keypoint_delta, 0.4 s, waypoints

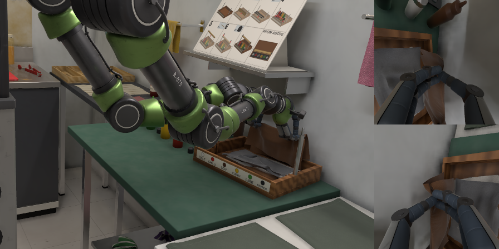R 398 391 1305, 54 78 32, -50 61 -62, 0, tips 0 -7 141, 12 1 144, -12 3 144. L 289 391 1418, 38 78 50, 67 -60 43, 0, tips 0 11 142, 12 1 143, -12 0 145. Base. Camera 532, 3 28 96, 100 -10 0

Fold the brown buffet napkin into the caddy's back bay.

R480523482t500513493i500487493m500490494 L483524483498501501498501501t500485493i500509495m500516491 B500500500
